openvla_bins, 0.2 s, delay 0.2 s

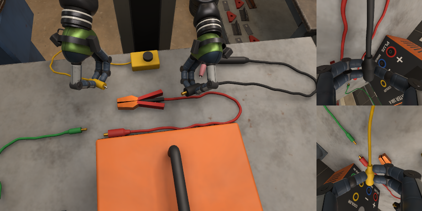R -154 -51 549, 12 72 69, 38 -67 63, 9, tips 0 -12 127, 12 14 131, -12 14 131. L 95 -35 585, -22 89 40, 40 46 -79, 18, tips 0 16 128, 12 -19 131, -12 -18 130. Base. Camera 617, 3 -39 -92

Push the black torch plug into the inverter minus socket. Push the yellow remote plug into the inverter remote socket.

126 128 127 126 129 130 0 128 128 128 128 128 128 128 128 128 118 139 126 156 81 99 6 128 128 128 128 128 128 128 128 128 128 128 128
